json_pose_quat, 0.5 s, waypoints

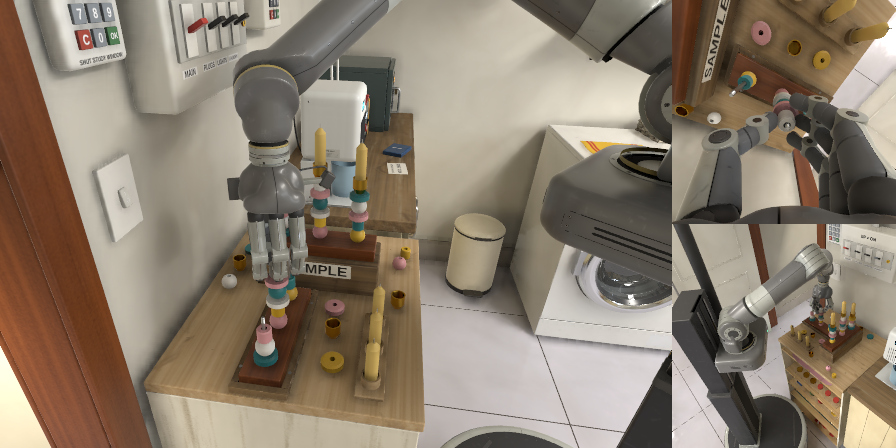R 456 411 165, -6 4 -100, -90 43 7, 21, tips 0 -20 175, 30 15 177, 0 24 178, -30 15 177. Base. Camera -43 728 564, 65 -59 -48, -66 -75 2
{"arm": {"position": [0.456, 0.411, 0.165], "rotation": [0.014, 0.535, -0.844, -0.031], "gripper": 0.021, "thumb": [0.000, -0.020, 0.175], "index": [0.030, 0.015, 0.177], "middle": [0.000, 0.024, 0.178], "ring": [-0.030, 0.015, 0.177]}, "base": [0.000, 0.000, 0.000]}

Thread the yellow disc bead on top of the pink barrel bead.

{"arm": {"gripper": 0.035, "thumb": [0.000, -0.028, 0.176], "index": [0.030, 0.026, 0.178], "middle": [0.000, 0.028, 0.178], "ring": [-0.030, 0.026, 0.178]}}
